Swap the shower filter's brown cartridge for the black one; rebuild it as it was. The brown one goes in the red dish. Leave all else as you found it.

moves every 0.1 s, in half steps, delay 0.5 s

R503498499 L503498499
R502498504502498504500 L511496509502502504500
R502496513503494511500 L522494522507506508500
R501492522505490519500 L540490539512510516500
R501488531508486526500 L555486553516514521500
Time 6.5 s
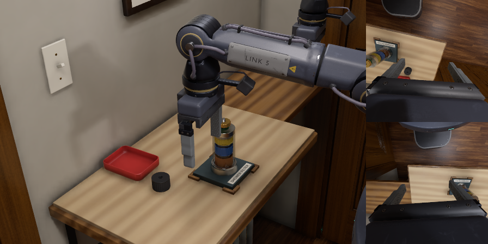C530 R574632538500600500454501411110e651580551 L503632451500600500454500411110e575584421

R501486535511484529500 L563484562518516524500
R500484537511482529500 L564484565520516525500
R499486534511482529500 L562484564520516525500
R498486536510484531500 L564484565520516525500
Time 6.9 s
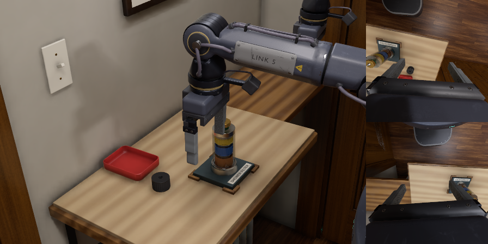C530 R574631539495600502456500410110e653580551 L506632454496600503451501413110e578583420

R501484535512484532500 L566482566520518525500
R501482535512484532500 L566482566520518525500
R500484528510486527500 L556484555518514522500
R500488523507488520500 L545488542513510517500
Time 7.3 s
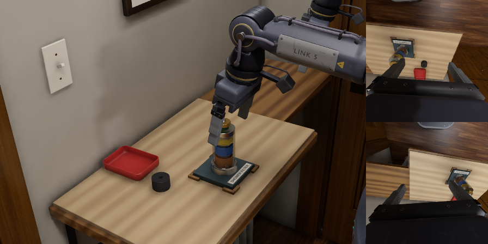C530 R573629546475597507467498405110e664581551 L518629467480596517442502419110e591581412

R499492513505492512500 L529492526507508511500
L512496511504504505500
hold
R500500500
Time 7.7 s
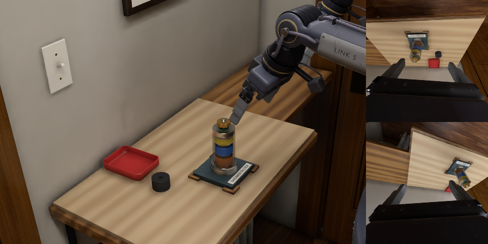C530 R573626554453588509479499402110e676583550 L531626480466588533432501427110e602583404

L501500498
R497504494499496502500 L497504505497502498500
R488514481499488502500 L489512515490506494460
R475526467500480500500 L479520529484512488460
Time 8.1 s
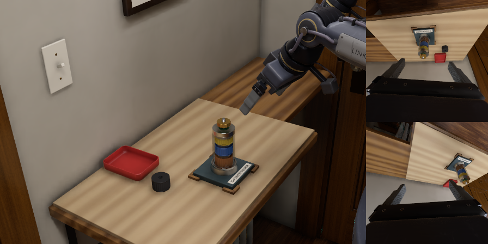C530 R573624556447584509484501401110e682585549 L536624485462584539429500430110e606584401

R464536454500472500500 L470528540478516485460
R461540447500468500500 L467534545475516483460
R460542445500464500500 L467536550473518482460
R460542442500464500500 L465534549473520482472
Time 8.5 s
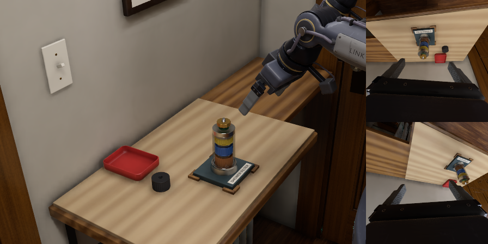C530 R572626555446584507487500401110e681585549 L535626487464586537427499431110e603583403

R460542442499464502500 L466532547473520482500
R461542443499466502500 L467532545475518483500
R463542444499466502500 L467532545475518483500
R468536451500470500500 L471528539478516485500
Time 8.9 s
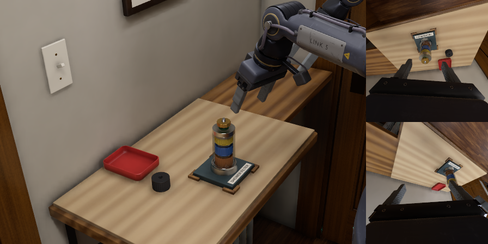C530 R564634544446584495510501400110e674583551 L528632496479594525420497441062e586581417

R477526464500476500500 L479520529484512488500
R488514477499486502500 L487510518490506494500
L496504507495502497500
R502500497
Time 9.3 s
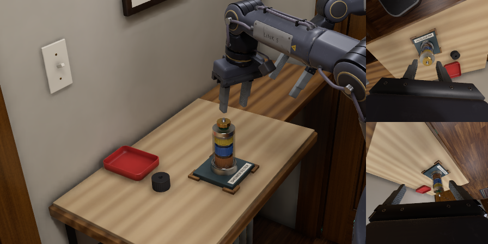C530 R555643532449584482534500406110e662581551 L520639506494599508412498453047e569585437

R501498498500500500500
hold
hold
hold
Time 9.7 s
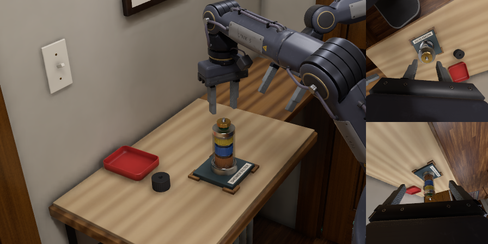C530 R551647527451584476545500411110e656581552 L517642510500600500409500458047e562590446

R503498499
R504498498 L503496499
R504498498
hold
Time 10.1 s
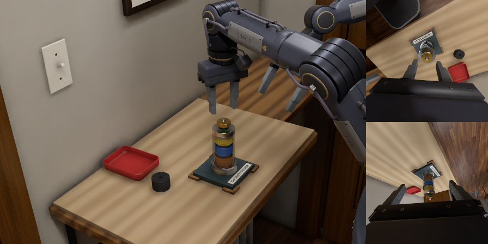C530 R551647527451584475545500411110e656581552 L517642510500600500409500458047e562590446

hold
L502518497
L504536498
L502544497
L504536498
L504526498
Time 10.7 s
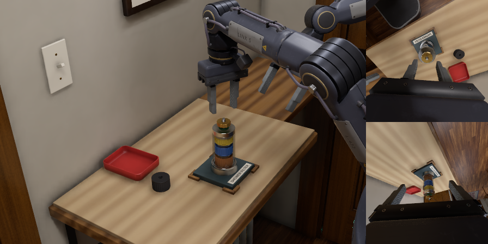C530 R552647527451584475545500411110e656581552 L517642510500600500409500458047e562590446

R503498499 L503516499500500500478
L501508498
L501504498
hold
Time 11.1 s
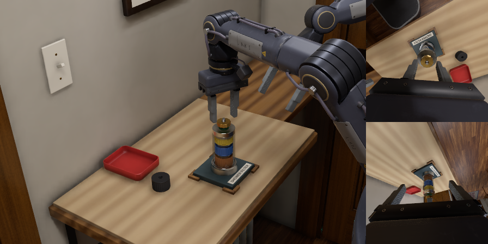C530 R552647527451584475545500411110e656581552 L517649510500600500409500458047e562590446

hold
hold
hold
hold
